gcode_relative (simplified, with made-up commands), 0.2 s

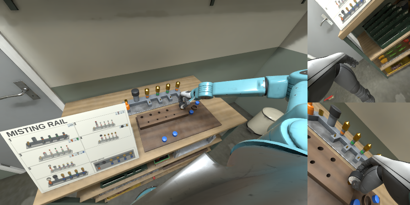R 426 -442 934, 0 0 -100, 98 -19 0, 18, tips 16 33 122, 23 66 124, 6 65 124. L 150 400 754, 0 0 -100, -100 0 0, 96, tips 15 12 123, 21 -106 124, 4 -106 125. Base. Head -30 46. Camera 117 -40 1432, 61 -35 -71, -50 -87 0

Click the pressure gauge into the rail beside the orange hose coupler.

T1 G91 G1 X0.2 Y-0.1 Z-1.2 A0.0 B0.0 C0.0 S30.9
T1 M100 (thumb) -1.0 -7.4 1.9
T1 M100 (index) 1.0 3.5 1.3
T1 M100 (middle) 0.0 3.6 1.0
